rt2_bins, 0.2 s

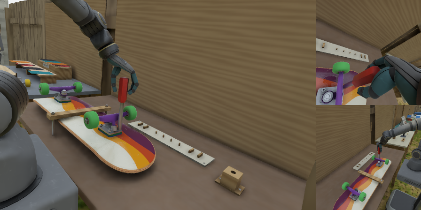R 408 99 237, -2 0 -100, 77 -63 -1, 37, tips 10 14 104, 18 63 105, 3 64 105. Base. Camera 33 -398 377, 72 64 -28, 68 -72 14

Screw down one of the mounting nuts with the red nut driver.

0 128 128 126 128 127 204 130 129 128 128 128 128 128 128 128 128 128 128 128
